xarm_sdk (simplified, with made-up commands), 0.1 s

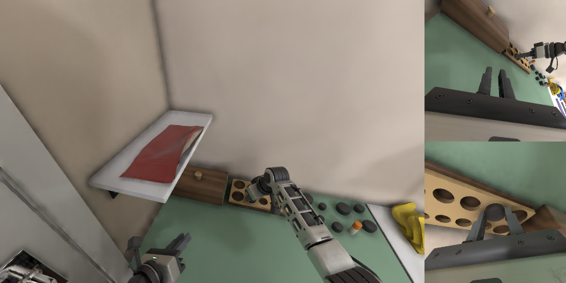R 558 -167 42, 34 17 -93, -44 90 0, 39. L 371 86 92, 81 -45 -37, -24 -84 49, 15. Base. Head 0 34. Camera 128 0 615, 83 0 -56, 0 -100 0
right.set_servo_cartesian([558.0, -167.3, 41.8, 180.0, 22.0, -153.8])
right.set_gripper_position(301)
left.set_servo_cartesian([370.5, 86.2, 92.2, 127.5, -52.2, 29.9])
left.set_gripper_position(115)
base.move(0.0, 0.0, 0.0)
head.move(0.0, 34.3)

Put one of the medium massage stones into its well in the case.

right.set_servo_cartesian([558.0, -167.3, 40.8, 180.0, 22.0, -153.9])
right.set_gripper_position(416)
left.set_servo_cartesian([370.6, 86.2, 92.1, 127.7, -52.1, 29.8])
head.move(0.2, 34.3)
